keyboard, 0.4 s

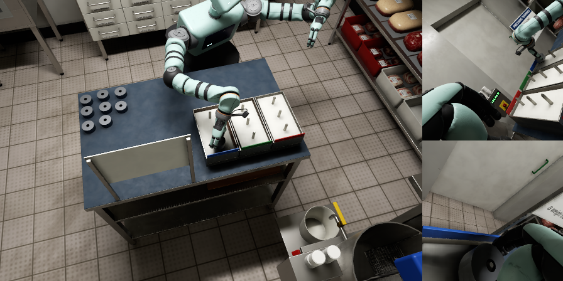R 34 1113 641, 0 100 0, -51 0 -86, 48, tips 12 10 105, 17 70 105, 3 69 105. L 438 959 1050, -13 90 -41, 29 44 85, 24, tips 12 -21 105, 18 -57 105, 4 -57 105. Base. Camera 2075, 0 87 50, 100 0 0

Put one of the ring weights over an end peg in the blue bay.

R> f9 w1 x15
